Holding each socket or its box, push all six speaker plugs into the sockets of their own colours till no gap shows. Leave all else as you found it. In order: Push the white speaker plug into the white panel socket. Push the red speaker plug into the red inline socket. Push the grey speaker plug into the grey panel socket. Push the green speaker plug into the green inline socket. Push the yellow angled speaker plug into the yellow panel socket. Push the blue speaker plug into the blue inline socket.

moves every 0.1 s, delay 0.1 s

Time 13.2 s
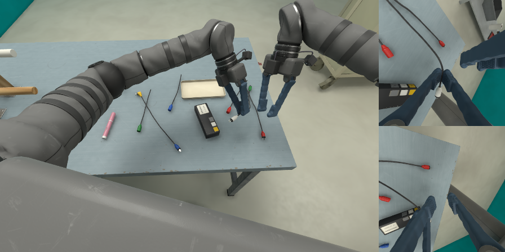C558 R565619334492585448534453418027e615561297 L549628341541581458537443427003e445587339

R499494495478523475500e457470526 L510493478540519503500
R484495498480522473500e446474529 L526493472538520504500
R475497499482521472500e440483527 L539493467536521505500
R473502493485517475500 L546493465533520506500
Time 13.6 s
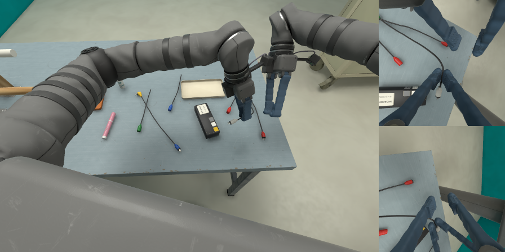C558 R567618332497570429498429430027e603551305 L551626334534593490520482404003e446579342

R477508487489513481500 L545493467529518507500
R486510484493508488500 L534495475521513506500
R481508488 L533490477515513504500
R503501503501499500500 L497501501500499502500
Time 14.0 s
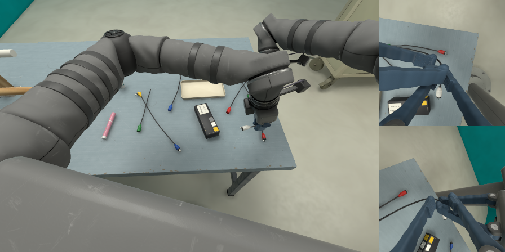C558 R564618325501560420471423443028e595549306 L562625323530594513507511401003e462570339

hold
hold
hold
hold
